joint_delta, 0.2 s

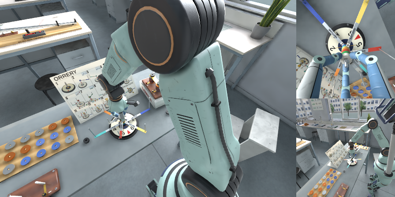R joints -12 19 117 0 38 -98, 404 95 963, -1 2 -100, -34 94 2, 23, tips 0 -18 146, 17 10 146, -18 11 146. Torso joints 295. Base. Camera 34 168 1541, 52 -34 -78, -55 -84 0

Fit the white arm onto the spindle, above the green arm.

R499503498499499502486t500501500i499500500m500500501
